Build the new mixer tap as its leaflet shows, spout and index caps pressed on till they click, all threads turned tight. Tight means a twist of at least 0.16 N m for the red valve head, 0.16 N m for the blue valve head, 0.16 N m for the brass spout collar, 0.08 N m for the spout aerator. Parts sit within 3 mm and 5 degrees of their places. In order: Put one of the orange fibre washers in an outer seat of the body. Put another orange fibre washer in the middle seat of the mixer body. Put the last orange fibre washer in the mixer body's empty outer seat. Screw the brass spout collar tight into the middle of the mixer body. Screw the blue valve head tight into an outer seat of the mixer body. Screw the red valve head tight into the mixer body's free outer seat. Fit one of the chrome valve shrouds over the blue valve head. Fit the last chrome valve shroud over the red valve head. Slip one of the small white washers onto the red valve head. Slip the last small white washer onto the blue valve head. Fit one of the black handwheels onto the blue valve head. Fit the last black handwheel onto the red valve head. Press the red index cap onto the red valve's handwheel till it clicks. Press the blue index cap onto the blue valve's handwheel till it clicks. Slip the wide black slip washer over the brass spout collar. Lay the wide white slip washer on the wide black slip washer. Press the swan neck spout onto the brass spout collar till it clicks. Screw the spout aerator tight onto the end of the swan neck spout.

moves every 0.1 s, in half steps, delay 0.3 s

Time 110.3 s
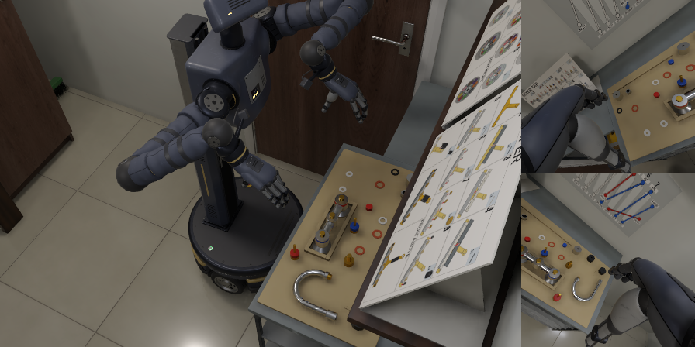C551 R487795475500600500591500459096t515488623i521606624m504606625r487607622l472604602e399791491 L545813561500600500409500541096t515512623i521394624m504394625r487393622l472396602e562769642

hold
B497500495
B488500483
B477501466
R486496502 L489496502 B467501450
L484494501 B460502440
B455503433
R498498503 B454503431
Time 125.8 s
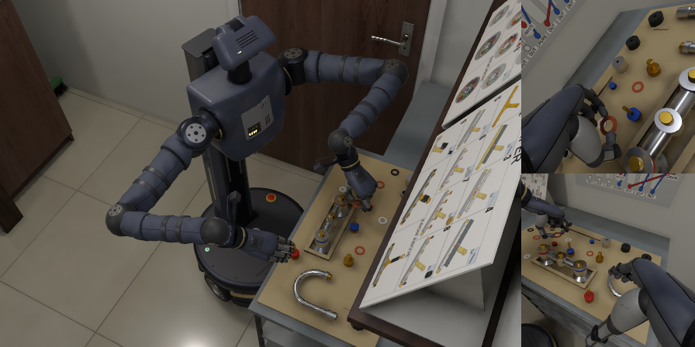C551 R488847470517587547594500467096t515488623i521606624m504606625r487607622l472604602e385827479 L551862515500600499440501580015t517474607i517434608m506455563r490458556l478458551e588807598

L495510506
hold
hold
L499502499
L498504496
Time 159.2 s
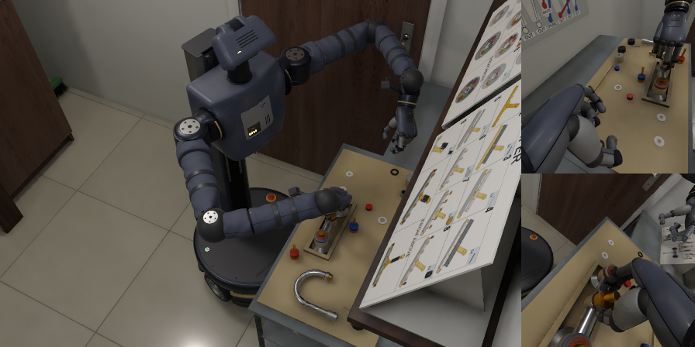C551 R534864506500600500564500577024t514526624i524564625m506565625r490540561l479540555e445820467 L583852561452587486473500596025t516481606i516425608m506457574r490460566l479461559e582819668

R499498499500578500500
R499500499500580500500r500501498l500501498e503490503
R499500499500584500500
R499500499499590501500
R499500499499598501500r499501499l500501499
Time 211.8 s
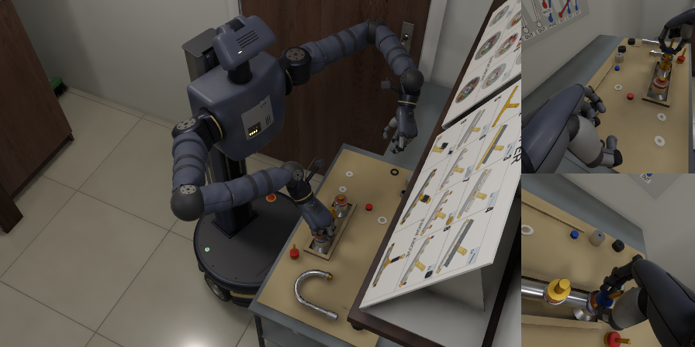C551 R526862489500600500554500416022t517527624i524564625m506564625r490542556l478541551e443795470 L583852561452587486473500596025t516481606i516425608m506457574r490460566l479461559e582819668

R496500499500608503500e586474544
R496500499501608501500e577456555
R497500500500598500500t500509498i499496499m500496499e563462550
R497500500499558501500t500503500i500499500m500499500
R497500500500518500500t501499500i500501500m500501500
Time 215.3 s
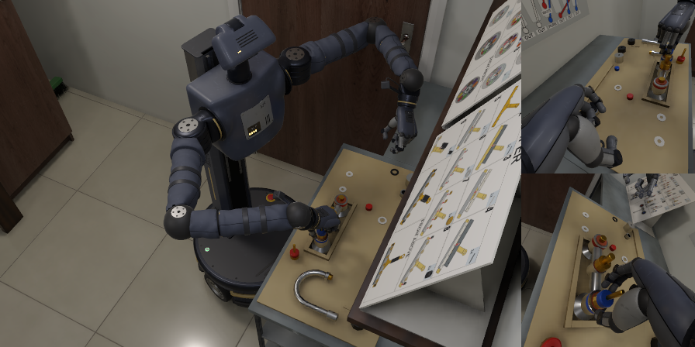C551 R525863489500600500562500579034t515522625i524571625m506571625r490540566l479539560e434814466 L583852561452587486473500596025t516481606i516425608m506457574r490460566l479461559e582819668

R500500500497402500500t500500499i500495500m500495500
R501498501499440501500i500495500m500499500
R500498500499478501500t499502499i500499500m500499499
Rt499511498i499498499m500497498r500500499l500500499
R499500499497512500500t500517496i499495498m500493497r500500497l500500497
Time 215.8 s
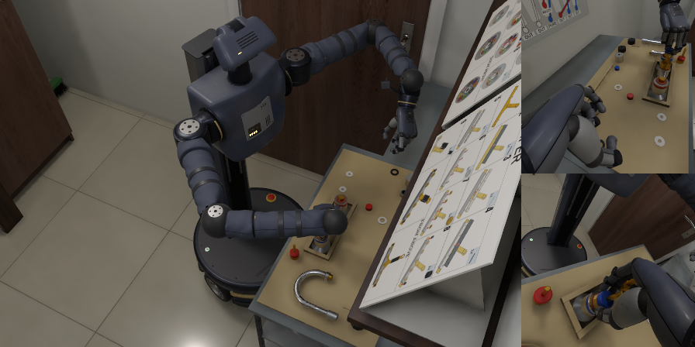C551 R525863489500600501481499598025t516525625i524564626m506565626r490540566l479539560e456817470 L583852561452587486473500596025t516481606i516425608m506457574r490460566l479461559e582820668

R500500500497550500500t501515497l501500497e451494486
R500500500500588500500r500500497
R500500500501606499500r500500497l501501498e402492481
R500500500500608500500i499494499l500500498
R500500500500604500500t502515496i498493498m499492497r500500497l500500498
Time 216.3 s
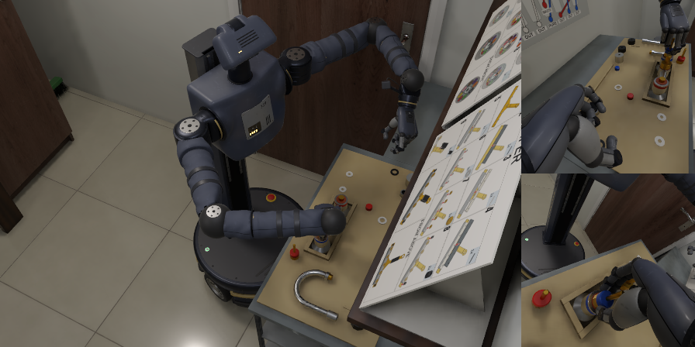C551 R525863489500600500524500597022t515528624i524564625m507565625r490540563l479539557e448817468 L583852561452587486473500596025t516481606i516425608m506457574r490460566l479461559e582818668

R501500499500602497500t503518495i498492498m499490497r500500497l500500498e421468499
R501500499500592497500l500501498e445452505
R501500499501582499500r500501497l500501498
R501500499503578500500i499491497l500501498
R500500497501576501500
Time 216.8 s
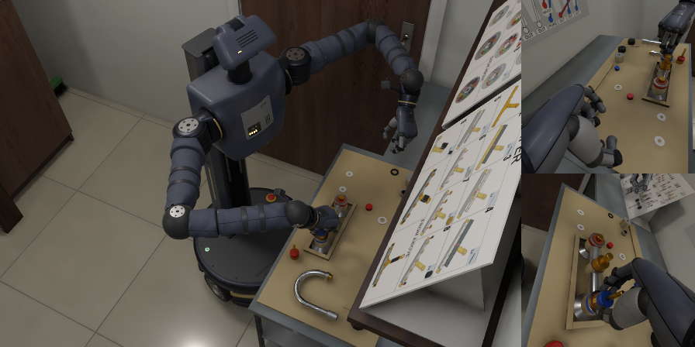C551 R525863489500600499589500546022t516528624i524564626m506565625r490540559l479540553e427809466 L583851561452587486473500596025t516481606i516425608m506457574r490460566l479461559e582819668

R499500499500576500500e509458508
R499500499500578500500r499501499l500501499
R500500497500582500500
R500500497500586500500e556478506
R500500497500594500500i498491497r500502499
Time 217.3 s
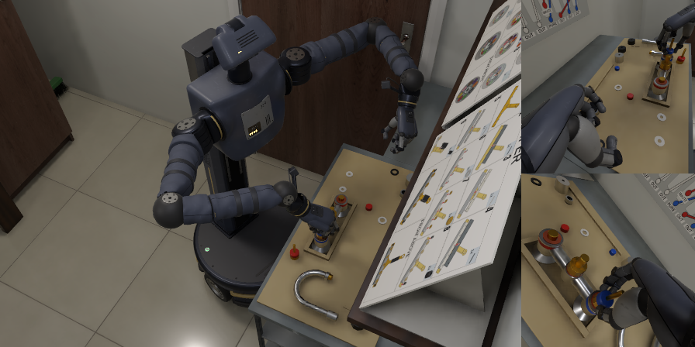C551 R525863489500600500597500477021t516528624i524564625m506565626r490541557l478541551e426800468 L583852561452587486473500596025t516481606i516425608m506457574r490460566l479461559e582819668

R500500497500602500500e590476516
R498500496500608500500t500516496i498492498m500492497
R497500497500610500500t500515496e601484528
R497500497501610501500t500517495
R497502497500608503500t501518494i498491497m500492496e586486536
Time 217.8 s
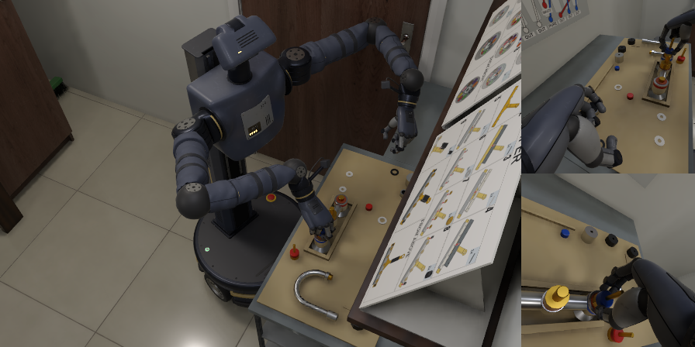C551 R526863489501600500533500406022t517528625i524564625m506564625r490543556l478542551e446794471 L583852561452587486473500596025t516481606i516425608m506457574r490460566l479461559e582819668

R496502499500608503500i498492497e578466548
R496500499499604501500t500516496i499493498m500493498e567456554
R496500499500570500500t500507499i500497500m500497500
R496500499500528500500t500500501i500501500m500501500e515490513
Rt501498500i500502500m500502500
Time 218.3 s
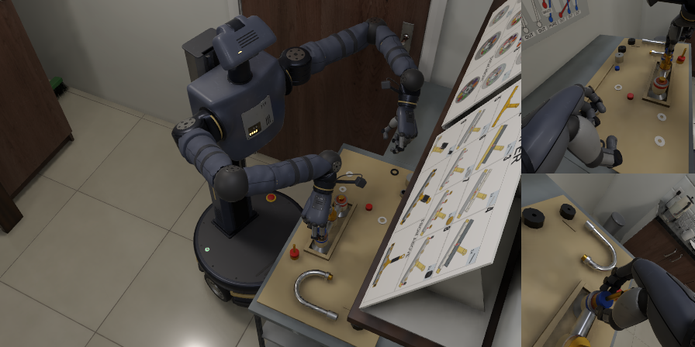C551 R526863488500600500446500416022t516527624i524563625m507564625r490543556l478542551e469788482 L583852561452587486473500596025t516481606i516425608m506457574r490460566l479461559e582819668

Rt501498500i500504500m500503500
Rt500497499i500505500m500505500
Rt499496499i500507500m500506500r500498504l500499503
Rt498496499
Rt499501500i499501500m500501500r500498507l501498506
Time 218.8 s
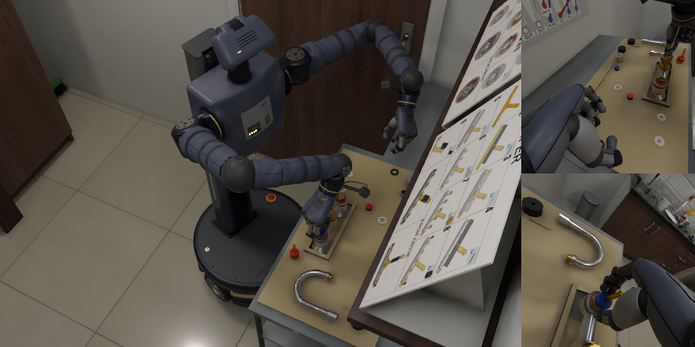C551 R525863488500600500436500423029t517523625i524567626m507567626r490543556l478542551e471787484 L583852561452587486473500596025t516481606i516425608m506457574r490460566l479461559e582819668

Rt499500500i499502500m500502500l500499503
R500498500500498500500r500500503l500500503
R500500500500472500500r500500502l500500502
R500500500500432500500r500500502
R500500500500406500500r500500502
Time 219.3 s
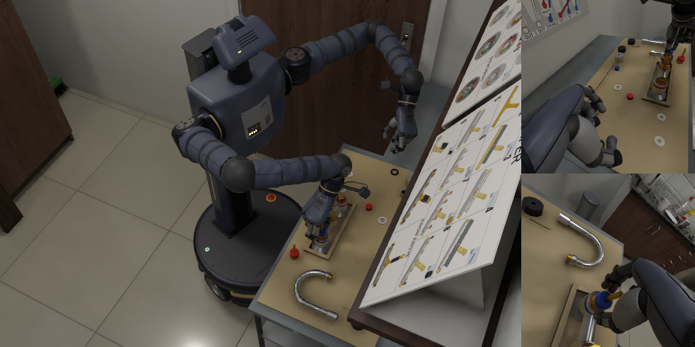C551 R525863488500600500437500423036t515521624i523572625m507572625r490541563l478540556e471787484 L583852561452587486473500596025t516481606i516425608m506457574r490460566l479461559e582819668

R500498500500398500500r500500502l501500501e432484474
R500498500501398499500
R500500500501398499500e412500470
R500500500500398500500l500499501
R500500500500396500500e405518472
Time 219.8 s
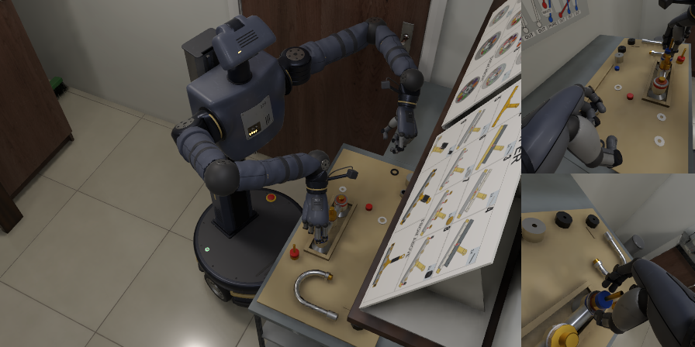C551 R525863488500600500513500401038t515521624i523573625m507573625r490541566l479540558e456784478 L583852561452587486473500596025t516481606i516425608m506457574r490460566l479461559e582819668

R500500500501398499500
R499500501501400499500e420522485
R500500500501410499500t500505500i500495500m500495500e440508495
R501498499501424499500
R501498499500434497500i500495500m500495500
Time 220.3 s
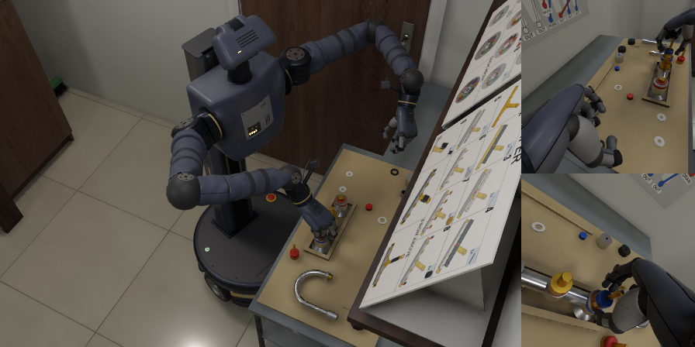C551 R525863489499600500589501454038t515521624i523573625m507573625r490541566l478539559e432788471 L583852561452587486473500596025t516481606i516425608m506457574r490460566l479461559e582819668

R501500499499436499500t500504500i500495500m500494500e484544485
R501500499500434500500t500504500i500495500m500495500e490572478
R500502497500432500500t499499500i500495500m500494500e499588477
R499502499500440500500i500495500m500500499e502578483
R499500501500464500500t500508498i500496499m500496498
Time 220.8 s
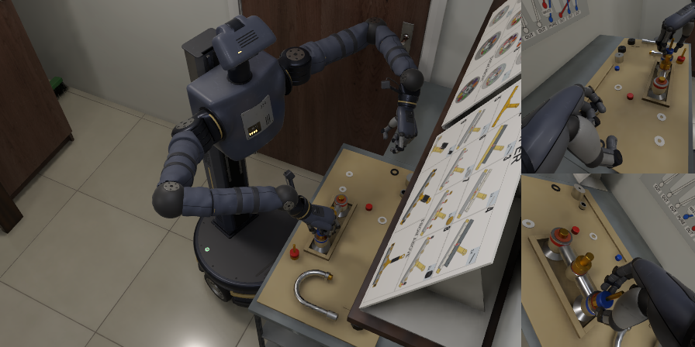C551 R526863489500600500597500524024t516526625i523565626m507565626r490541566l478539559e426798469 L583851561452587486473500596025t516481606i516425608m506457574r490460566l479461559e582819668

R497502500t501521495i499490497m499491496r500500497l501501498e503522497
R497500500t503531489i498485494m499485494
R497500500500510500500t503531489i497484494m499485494r500500497l501501497
R499500501500538500500t503530488i497483493m499484493r500500497l501500498
R500500500500564500500i497483494l500500498
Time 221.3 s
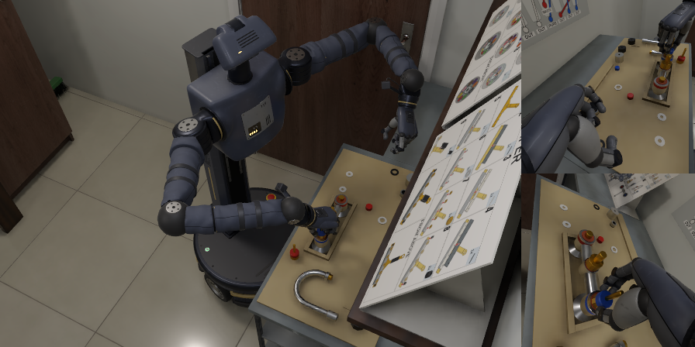C551 R526863488500600500589500545021t515528624i524564626m506564625r490541564l479540558e426809466 L583852561452587486473500596025t516481606i516425608m506457574r490460566l479461559e582819668

R500500500500574500500r500500497l500500498
R500500500500574500500r500500497l500500498e501488501
R499500499500576500500e515510498
R499500499500584500500r500501497l500501498
R499500499500590500500
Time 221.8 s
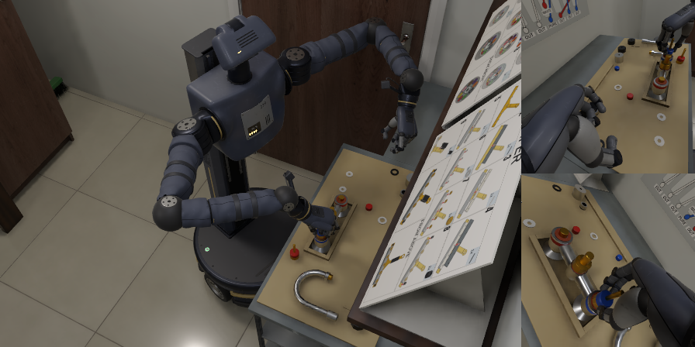C551 R526863489500600500600500493020t514528624i524564625m505563625r490540560l479540555e425804467 L583852561452587486473500596025t516481606i516425608m506457574r490460566l479461559e582819668

R500500497500590500500
R498500496500590500500t507529489r500501498l500501498e577480509
R497500495500592500500t511530489i497485495m500483493
R496500496499576501500t514530489
R496498499499540501500
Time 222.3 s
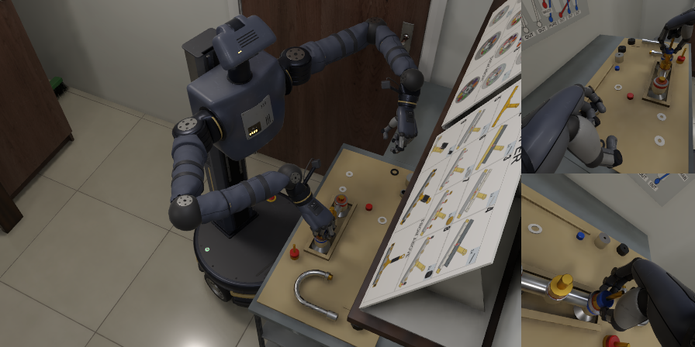C551 R526863489501600500565500424019t507529623i525562625m505564625r490542557l478541552e439803468 L583852561452587486473500596025t516481606i516425608m506457574r490460566l479461559e582819668

Rt518529489i496486494r499501500
Rt520530488m500483492
R494500498501502501500
R494498498501496501500t512517496i497492497m500490496
R497498497501480501500t501502500i500499500m500499500r501500500
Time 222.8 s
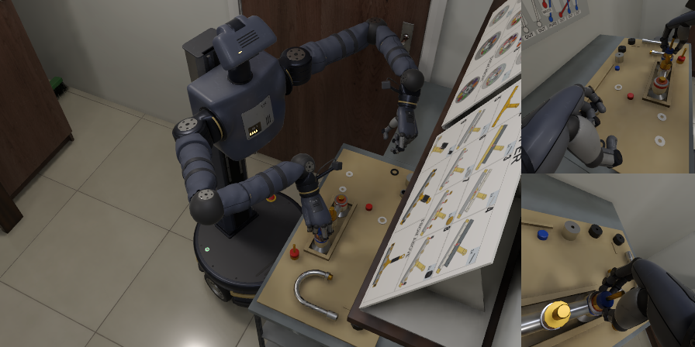C551 R526863489501600499536499407017t505530623i525561625m505563625r490543556l478542551e448802470 L583852561452587486473500596025t516481606i516425608m506457574r490460566l479461559e582819668

R500498500501476501500t498499499i501500500m499502500
R499500501500486500500t497498499i500501500m499504500
Rt498497499i500502499m500505500
R500500500t501494500i499506499m500508500r499499502l500499501
Rt506491501i500511499m501509500r500497503l500498504
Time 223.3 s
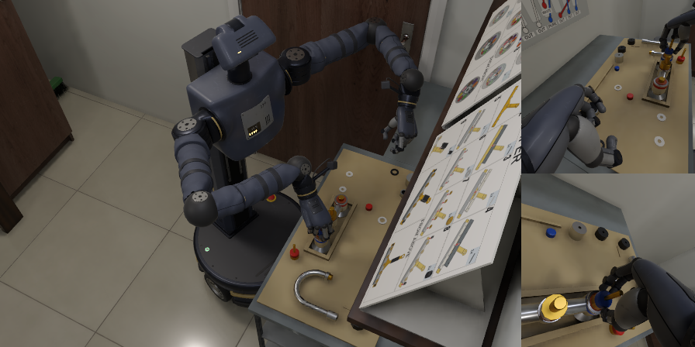C551 R525863488500600500547499412022t505528623i526564626m505564625r491543556l478542551e444802469 L583852561452587486473500596025t516481606i516425608m506457574r490460566l479461559e582819668

Rt508493501i499510500r500498506l500499503
Rt507496501i499505501r500499504l501499505
Rt505500501i499500501m501500500r500500503
Rr500500502l500500503
R500500500500498500500m500499500r500500502l500500502
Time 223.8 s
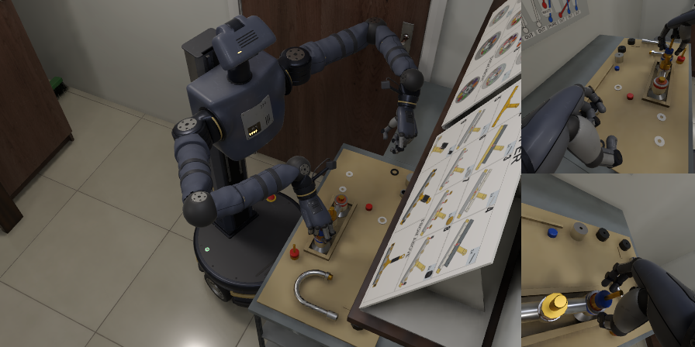C551 R525863488500600500547500412041t512519624i525576625m506575625r491540561l478540555e444803469 L583852561452587486473500596025t516481606i516425608m506457574r490460566l479461559e582819668

Rr500500502l500500502
R499494501500498500500t501499500i499501500m500501500r500500502
R497474500r500500502e490480502
R488462495500490500500l500499501
R462470485500466500500
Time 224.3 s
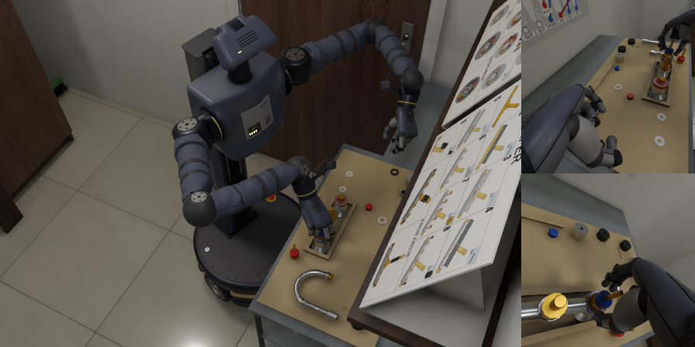C551 R525862488500600500548500412040t515520624i524574625m506574625r490540564l478540559e444802469 L583852561452587486473500596025t516481606i516425608m506457574r490460566l479461559e582819668

R436490476500446500500
R423516469501440499500
R427532470501442499500
R443534477500452500500
R462528485499466501500
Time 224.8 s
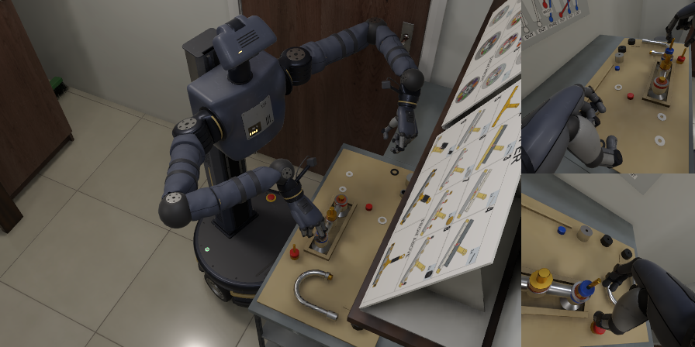C551 R514858484500600500575500434041t515519624i523575625m506575625r490540566l478539560e420804467 L583852561452587486473500596025t516481606i516425608m506457574r490460566l479461559e582819668

R483514493499482501500
R494504498
hold
hold
R501520501e504500498
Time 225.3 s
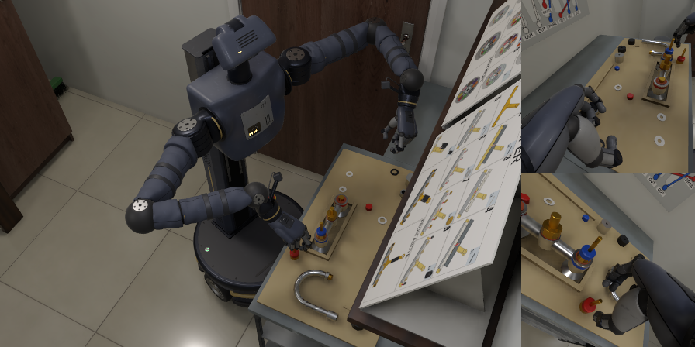C551 R505864480500600499590500456041t515519624i523575625m506575625r490540566l478539560e404810470 L583852561452587486473500596025t516481606i516425608m506457574r490460566l479461559e582819668

R501540501503500500500e507506498
R501552501
R500554500
R499548501
R500534500
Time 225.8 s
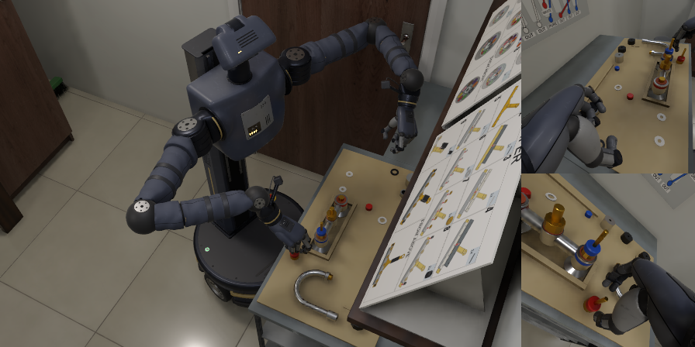C551 R505871480500600501590500456041t515519624i523575625m506575625r490540566l478539560e405812470 L583852561452587486473500596025t516481606i516425608m506457574r490460566l479461559e582819668

R500518500
hold
hold
Rt500504500i500496500m500496500
Rt500505500i500495500m500495500
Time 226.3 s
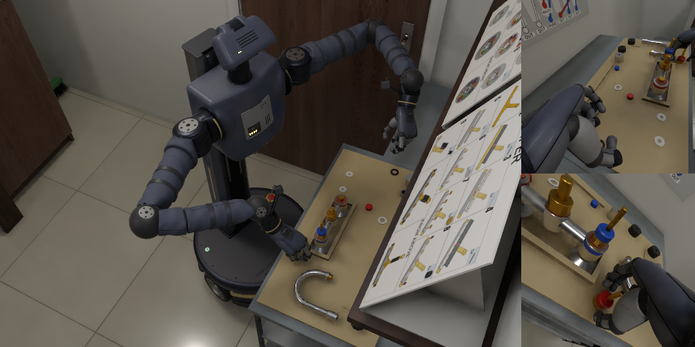C551 R505879480500600501590500456041t515519624i523575625m506575625r490540566l478539560e406815469 L583852561452587486473500596025t516481606i516425608m506457574r490460566l479461559e582819668

Rt500505500i500495500
Rt500504500i500495500m500495500
Rt500504500i500495500m500495500
Rt500504500i500495500
Rt500504500i500495500m500495500
Rt499500500i500495500m499500500
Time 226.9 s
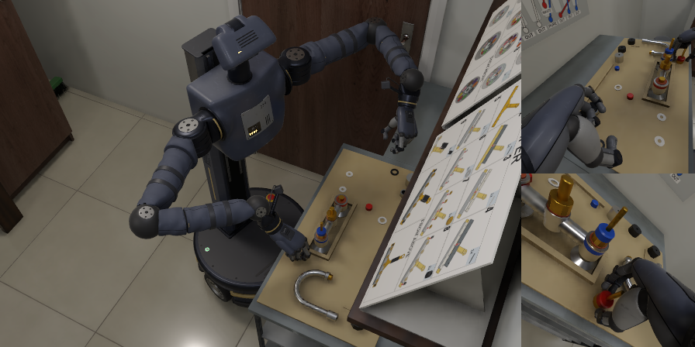C551 R505879480500600501590500456030t515524624i523569626m506569625r490540566l478539560e406815469 L583852561452587486473500596025t516481606i516425608m506457574r490460566l479461559e582819668

Rt500503499i500498499m500499499
Rt501511497i500496498m500496498r500500499l501501498
Rt502518495i499494497m500493497r500500497
Rt501514496i499494498m500494498l501501497
Rt501512497r500500497
